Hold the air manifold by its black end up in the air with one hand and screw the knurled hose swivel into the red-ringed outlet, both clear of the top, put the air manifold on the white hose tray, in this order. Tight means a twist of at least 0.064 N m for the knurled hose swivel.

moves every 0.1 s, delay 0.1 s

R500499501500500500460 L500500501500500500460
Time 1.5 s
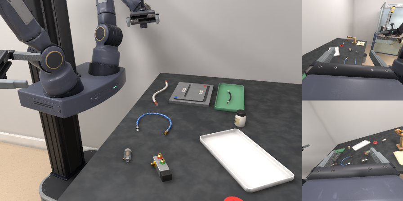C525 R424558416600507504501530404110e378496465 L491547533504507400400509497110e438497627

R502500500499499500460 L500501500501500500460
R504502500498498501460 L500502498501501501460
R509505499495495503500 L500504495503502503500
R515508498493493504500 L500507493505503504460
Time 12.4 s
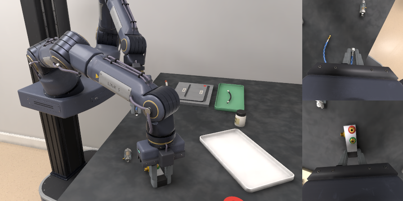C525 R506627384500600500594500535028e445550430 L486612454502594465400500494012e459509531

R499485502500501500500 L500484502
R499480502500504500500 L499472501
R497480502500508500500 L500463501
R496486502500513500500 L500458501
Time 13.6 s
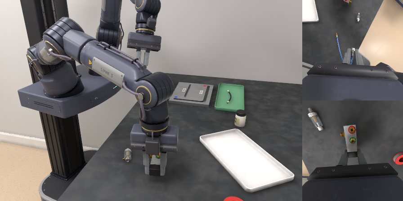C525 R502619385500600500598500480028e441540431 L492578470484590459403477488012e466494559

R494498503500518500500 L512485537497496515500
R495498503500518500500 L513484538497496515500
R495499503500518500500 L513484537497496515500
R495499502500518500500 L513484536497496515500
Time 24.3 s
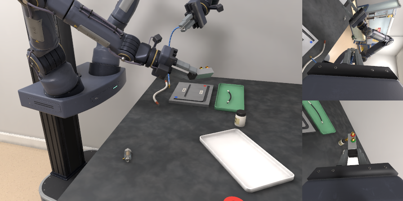C525 R536576464594534493527416453027e423507448 L531552522439542433460410481012e495503581

R495479541487502486500e521495518 L501499496
R493478540488502486500 L501500497
R491478538488501485500 L500500497
R488478538489501484500 L500499496
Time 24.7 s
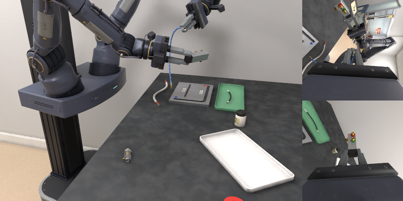C525 R533567481598512486507405471027e432506456 L531552520438542433460410481012e496503580

R486479535490501484500 L501499496
R486481530491501486500 L501499496
R487483526492501487500 L501499496
R490488518495501491500 L500499497
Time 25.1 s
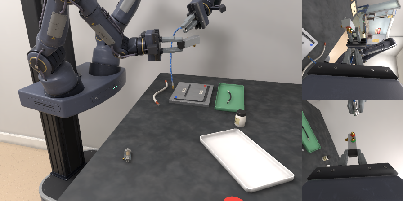C525 R528559496598488485486402485027e443508462 L532552518438542433460410481012e496504578

R494492511497500494500 L500500497
R496495505 L500499496
R498498501 L501499497
L500499498
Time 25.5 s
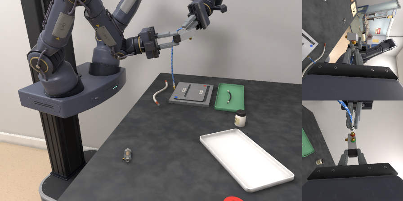C525 R525557500597481485479403489027e445509464 L533552517439542433460410481012e497505578

hold
hold
hold
hold
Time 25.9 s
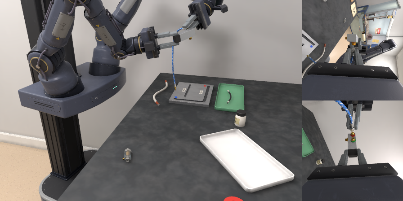C525 R525557500597481485479403489027e445509464 L533552516439542433460410481012e497505577

hold
R499499499
hold
hold
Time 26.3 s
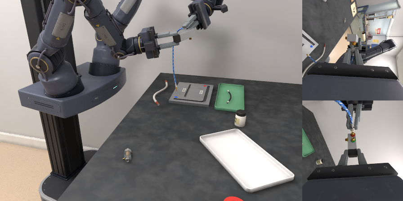C525 R525557500597481485479403489027e445509464 L533552516439542433460410481012e497505577

hold
hold
hold
hold
